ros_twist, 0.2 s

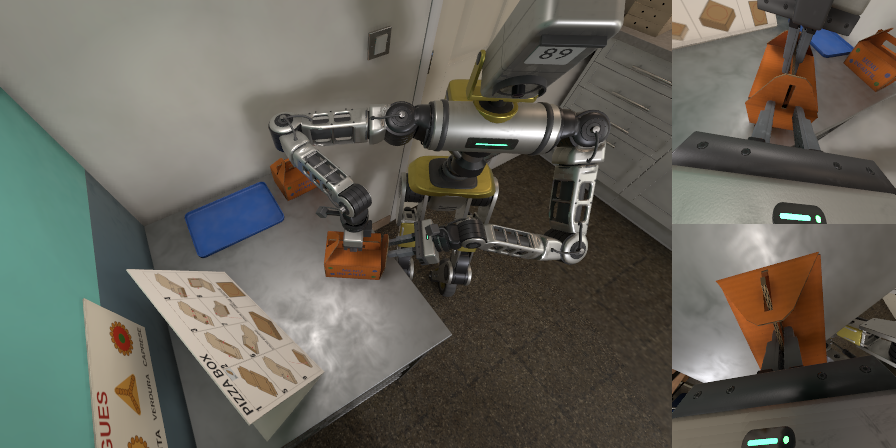R 298 -322 946, 0 0 -100, -100 -2 0, 4. L 297 -216 949, 2 -89 -45, -100 -2 0, 26. Base. Camera 723 -297 1696, -55 -9 -83, -11 99 -4

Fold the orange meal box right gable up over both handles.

right_twist: {linear: {x: 0.000, y: 0.000, z: 0.000}, angular: {x: 0.00, y: 0.00, z: 0.00}}
right_gripper: {position: 0.005}
left_twist: {linear: {x: -0.003, y: -0.059, z: 0.020}, angular: {x: 0.17, y: -0.01, z: 0.00}}
left_gripper: {position: 0.026}
cmd_vel: {linear: {x: 0.000, y: 0.000}, angular: {z: 0.00}}
